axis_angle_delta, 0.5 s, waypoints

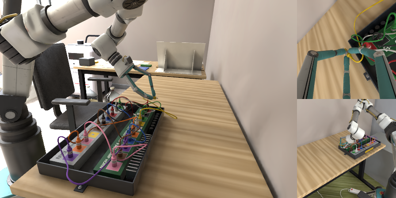R 538 -256 84, 57 -44 -69, -70 17 -69, 10, tips 0 -9 199, 11 6 199, -11 7 199. Base. Camera 187 -887 346, 44 82 -36, 89 -46 2

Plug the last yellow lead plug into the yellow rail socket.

position: -0.4 -1.2 -1.2; rotation: 0.13 -0.76 -0.63 23.0; gripper: 0.0; thumb: 0.0 0.4 -0.1; index: -0.7 -0.4 -0.2; middle: 0.7 -0.4 -0.2
base: 0.0 0.0 0.0
